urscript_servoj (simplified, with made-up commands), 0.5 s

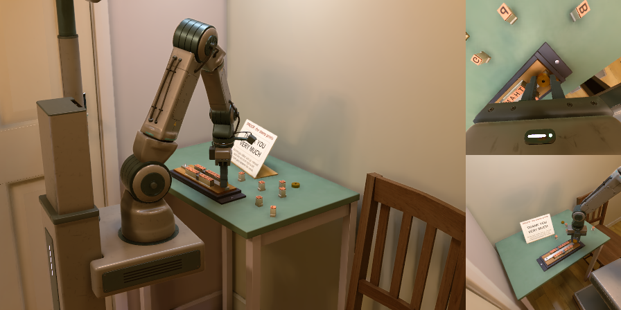R joints 3 20 36 130 -20 36 -101, 383 180 49, 0 -1 -100, -51 -86 1, 27. Torso joints 449. Base. Camera -496 -1549 843, 44 83 -34, 88 -47 0
servoj([0.0460, 0.3510, 0.6316, 2.2605, -0.3563, 0.6305, -1.7556])
rq_move(194)
set_torso([0.449])
set_base([0.000, 0.000, 0.0000])

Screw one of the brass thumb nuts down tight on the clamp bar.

servoj([-0.1764, 0.3100, 0.3807, 2.2587, -0.2132, 0.6087, -0.8167])
rq_move(203)
set_base([0.000, 0.000, -0.0001])
